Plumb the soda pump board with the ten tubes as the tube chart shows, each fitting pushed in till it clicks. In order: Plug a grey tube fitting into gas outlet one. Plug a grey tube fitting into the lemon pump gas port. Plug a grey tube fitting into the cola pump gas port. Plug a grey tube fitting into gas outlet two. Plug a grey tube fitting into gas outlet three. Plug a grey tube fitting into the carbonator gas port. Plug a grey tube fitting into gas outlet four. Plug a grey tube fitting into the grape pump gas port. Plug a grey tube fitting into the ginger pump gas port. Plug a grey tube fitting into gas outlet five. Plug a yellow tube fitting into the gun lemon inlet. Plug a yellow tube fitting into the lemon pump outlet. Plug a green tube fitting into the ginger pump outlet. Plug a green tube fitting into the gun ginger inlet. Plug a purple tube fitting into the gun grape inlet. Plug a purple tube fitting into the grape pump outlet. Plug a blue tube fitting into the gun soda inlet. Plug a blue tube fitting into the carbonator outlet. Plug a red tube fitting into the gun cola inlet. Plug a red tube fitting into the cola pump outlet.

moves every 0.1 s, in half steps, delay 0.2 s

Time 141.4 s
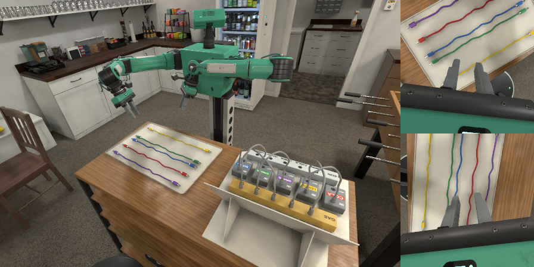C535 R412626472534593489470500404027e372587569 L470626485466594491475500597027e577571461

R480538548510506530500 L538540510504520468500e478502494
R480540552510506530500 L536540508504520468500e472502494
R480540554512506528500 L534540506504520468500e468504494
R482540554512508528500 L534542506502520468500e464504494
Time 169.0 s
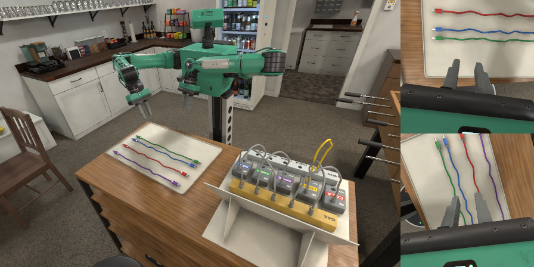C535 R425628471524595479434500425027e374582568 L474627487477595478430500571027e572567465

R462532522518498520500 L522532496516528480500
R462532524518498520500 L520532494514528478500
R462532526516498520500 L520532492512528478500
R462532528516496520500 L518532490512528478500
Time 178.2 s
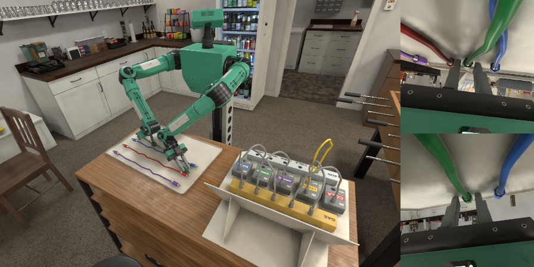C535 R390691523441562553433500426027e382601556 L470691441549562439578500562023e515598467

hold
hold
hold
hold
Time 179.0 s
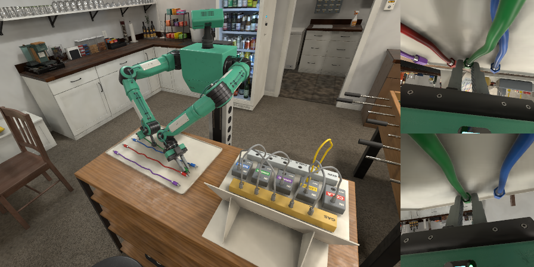C535 R390691523441561553433500426016e382601556 L470690441549562439578500562016e515598467

R524432512484516484500 L478432498514486516500
R530426514480522482500 L474426498518484518500e518462496
R532428514480524480500 L470426494520482520500
R530432514478524480500e468462546 L468434494520482522500
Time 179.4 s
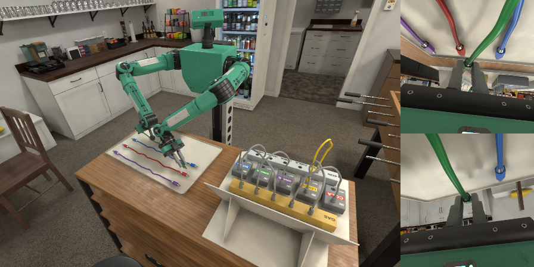C535 R395679524454572551425499433016e375593564 L466678440548572449572500569016e520590465

R530438512478524482500 L470440496520482522500
R532440510476524484500 L470440498518482524500
R532444510476524484500 L470442500518482524500
R530444508474524484500 L472446502516482524500
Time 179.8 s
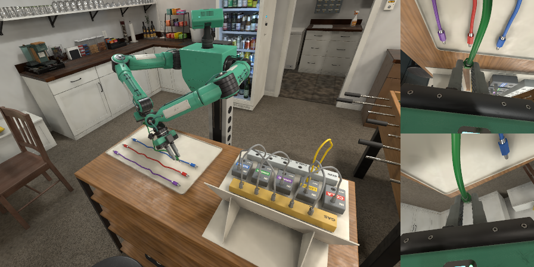C535 R401666526472585544415500447016e368585575 L459665439541585467562500578016e524585464

R532446504474524486500 L470448504516482526500
R532448500474524488500 L466450508514482526500
R534452494474522490500e488480534 L466450512514482526500e502490500
R536452490474522490500e490480530 L466452518514482526500e504488500
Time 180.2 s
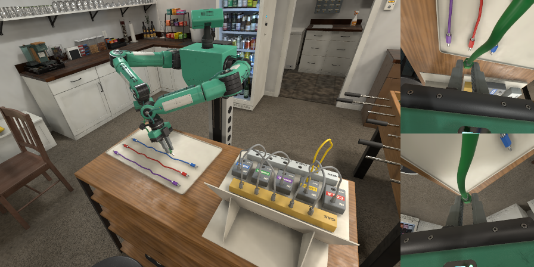C535 R407654527488594530407500463016e363581586 L452654439528594483551501586016e527584464

R536452486472522490500e492486526 L466452522512482526500
R534452484472524492500e492486526 L466454524512482528500
R534454480472524494500e496484520 L466454528510482528500
R532454478470524494500 L468454528510480528500
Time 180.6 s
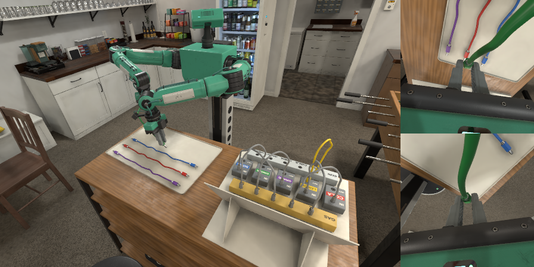C535 R414644524497599512402500479016e362577593 L444644443511599495539500592016e530581463

R532454474470522496500 L470456532510482528500
R530456472470522498500 L470456536508482528500
R528458470472522498500 L474458538506482528500
R526456468470524500500 L474458540506482530500
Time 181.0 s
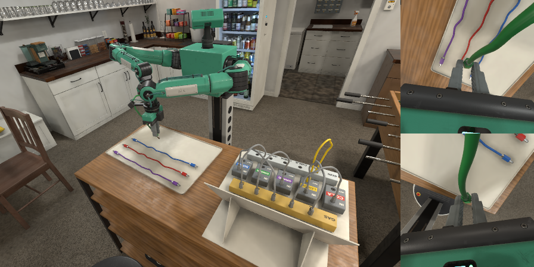C535 R421635518500600491400500496016e362573596 L437635450491600502526501597016e535580462

R524456466470524502500 L476458540506482530500e528494496
R522456464470522502500 L478458542504482530500
R520458462470522504500 L482458544502482530500
R516458462470522506500e518472482 L482460546502482530500
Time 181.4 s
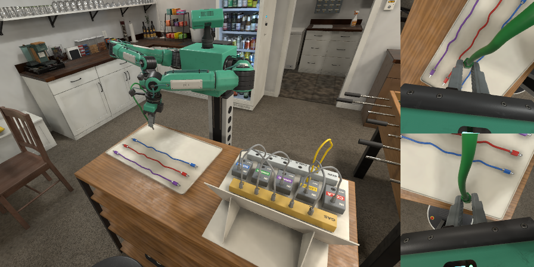C535 R425626511496595470401500513016e363568595 L432626458470595503512501599016e542578461

R514458460472522506500e522468478 L484458546502482530500
R512458460472522508500 L486460548502482528500
R508462462474522508500 L490462546500484526500
R506466468478518508500 L494468540498488522500
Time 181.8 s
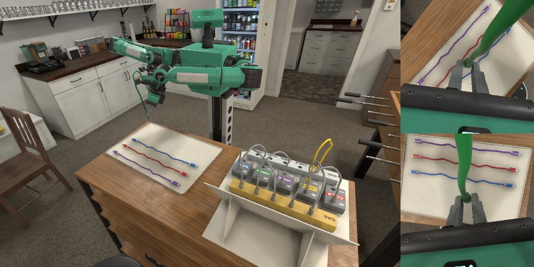C535 R428618502486587452404500529016e367562591 L428618468450587499498500600016e549577461

R504476476484514506500 L496476530498490518500
R502482484488510504500 L498482522500494512500
R500490492 L500490514500498506500
R500496498498502502500
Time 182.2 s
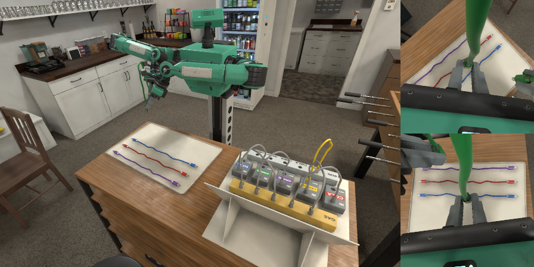C535 R429612496476579444408501540016e371558587 L427613474440579494490500600016e552576461

R500498502
hold
hold
B499504500
B497511501
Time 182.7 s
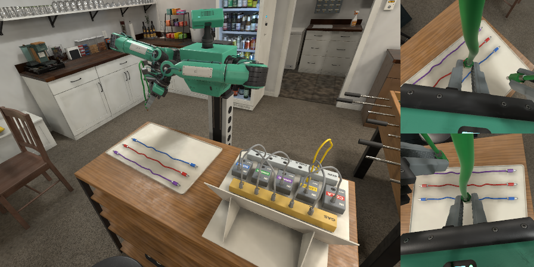C535 R429612496475579443409500541016e371558586 L427612475439579494490500600016e553576461

B494519502
B492527502
B490534503
B488541504
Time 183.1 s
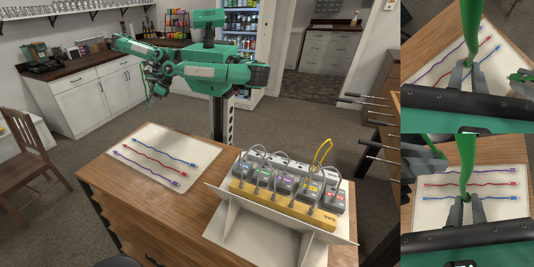C535 R434612494476579443408501540016e379558583 L433613473439579494490500599016e561576459

B486547504
B485553504
B483558505
B481562506
